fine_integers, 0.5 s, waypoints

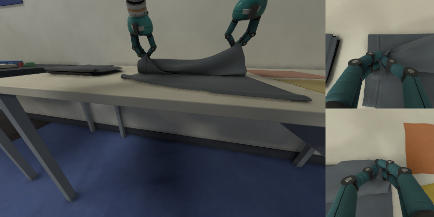R 693 -300 925, 53 -22 -82, -22 -97 11, 0, tips 0 -11 145, 12 4 148, -12 4 146. L 710 77 884, 58 -2 -82, -22 -97 -13, 0, tips 0 10 144, 12 -2 147, -12 -4 146. Base. Head 0 26. Camera 180 0 880, 90 0 -44, 0 -100 0
69268,-30034,92496,28277,-2639,8629,0,0,-1094,14543,1152,368,14819,-1151,431,14647,71025,7679,88376,-29135,3846,-9318,0,0,992,14449,1151,-167,14722,-1152,-351,14628,0,0,0,4,4512

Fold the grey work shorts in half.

69279,-30048,92354,28285,-2643,8590,0,0,258,13929,1152,-1048,14106,-1151,-579,14138,71011,7676,88115,-29142,3852,-9268,0,0,-140,14013,1152,986,14178,-1151,487,14200,-173,225,-30,-2,4509
